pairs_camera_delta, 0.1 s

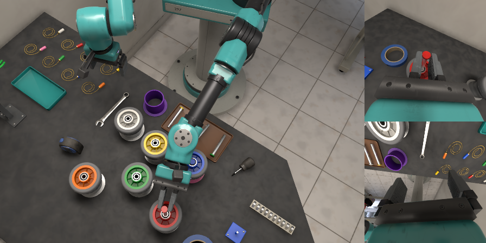R -237 -178 983, -1 42 91, -97 -24 10, 94. L -45 229 842, -25 97 -7, -96 -24 10, 17. Camera 1032, 1 -42 -91

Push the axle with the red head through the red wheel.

R: position x=+0 y=+0 z=+0 | L: position x=+0 y=+2 z=+5 rotation rx=-0.4 ry=+0.0 rz=+0.0 grip=-3
